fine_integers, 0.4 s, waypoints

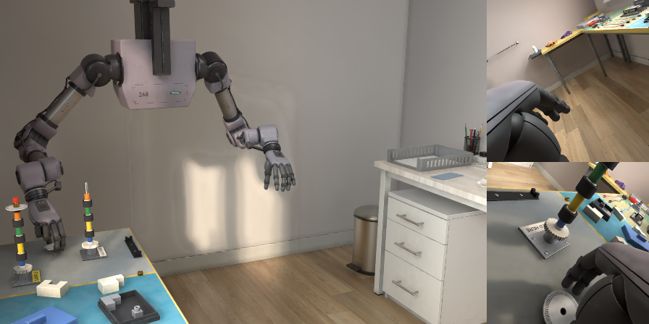R 427 -446 781, 0 1 -100, 96 27 1, 58, tips 15 10 124, 24 83 125, 5 84 125, -11 40 66, -27 38 59. L 402 307 861, 21 -17 -96, -97 4 -22, 96, tips 15 12 123, 26 -105 124, 5 -106 125, -16 -106 122, -40 -102 103. Base. Camera 2037 -574 1379, -88 41 -22, 42 91 0
42716,-44606,78104,-18901,-25065,-128,5817,1511,1025,12422,2378,8316,12546,500,8368,12521,-1130,3998,6571,-2707,3772,5942,40223,30695,86111,-21091,22416,-4232,9600,1501,1197,12309,2592,-10542,12444,500,-10618,12530,-1612,-10635,12168,-3972,-10202,10319,0,0,0

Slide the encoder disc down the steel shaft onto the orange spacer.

42716,-44606,77904,-19073,-24976,16,4239,1510,1741,12420,2327,7525,12552,500,7562,12524,-1136,4003,6572,-2711,3773,5913,40321,30654,86131,-21131,22426,-4126,9600,1500,1195,12310,2592,-10540,12445,500,-10616,12531,-1612,-10634,12168,-3972,-10201,10319,2,8,-5
